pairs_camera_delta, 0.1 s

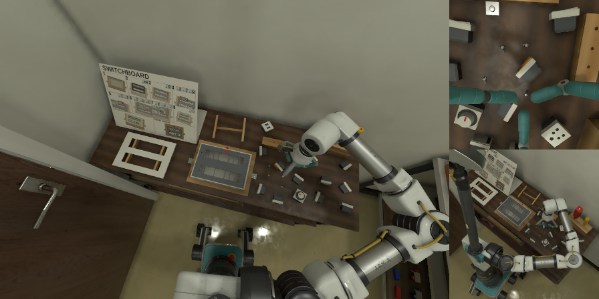R 276 72 826, 1 36 93, 65 -71 27, 21, tips 0 -17 167, 14 8 168, -15 8 168. Base. Camera 862, -1 -36 -93

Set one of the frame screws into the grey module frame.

position x=+7 y=+2 z=+5 rotation rx=+0.0 ry=+0.3 rz=+0.5 grip=+1 thumb thumb_x=+0 thumb_y=+0 thumb_z=+1 index index_x=+0 index_y=+0 index_z=+0 middle middle_x=+0 middle_y=+0 middle_z=+0
